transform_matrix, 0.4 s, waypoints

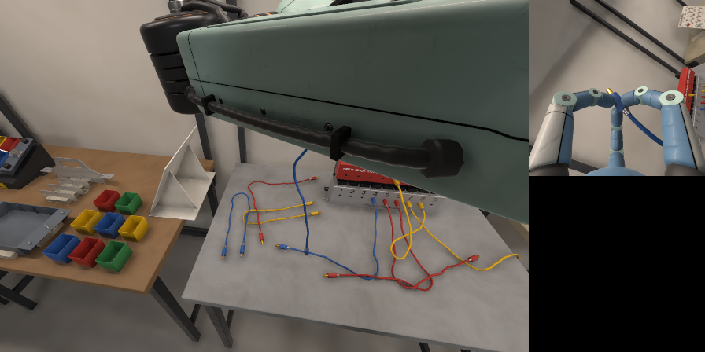R 441 140 1529, 70 -71 7, 5 -5 -100, 13, tips 0 -12 131, 14 7 132, -14 8 132. Base. Camera 53 222 1565, 75 11 -66, 14 -99 0
matrix: -0.715 0.050 0.697 0.441 -0.699 -0.053 -0.713 0.140 0.002 -0.997 0.073 1.529; gripper: 0.013; thumb: 0.000 -0.012 0.131; index: 0.014 0.007 0.132; middle: -0.014 0.008 0.132
base: 0.000 0.000 0.000

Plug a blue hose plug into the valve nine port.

matrix: -0.714 0.049 0.698 0.442 -0.700 -0.053 -0.712 0.141 0.002 -0.997 0.072 1.529; gripper: 0.000; thumb: 0.000 -0.012 0.132; index: 0.001 0.005 0.124; middle: -0.001 0.006 0.123
base: -0.052 -0.064 -0.002
